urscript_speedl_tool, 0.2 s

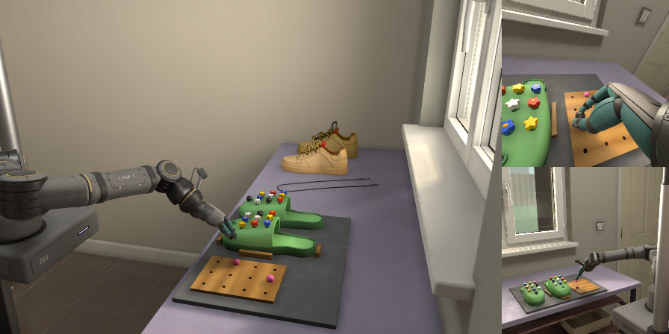R -57 518 977, 45 83 34, 60 0 -80, 6, tips 13 25 105, 14 51 106, 5 37 57. Base. Camera 617, 0 33 94, 100 1 0

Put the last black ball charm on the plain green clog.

speedl(in_tool([0.131, -0.151, 0.018, 0.00, 0.00, 0.00]), a=5)
rq_move(255)
set_thumb([0.000, 0.000, 0.000])
set_index([0.000, 0.000, 0.000])
set_middle([0.000, 0.000, 0.000])
set_base([0.000, 0.000, 0.00])
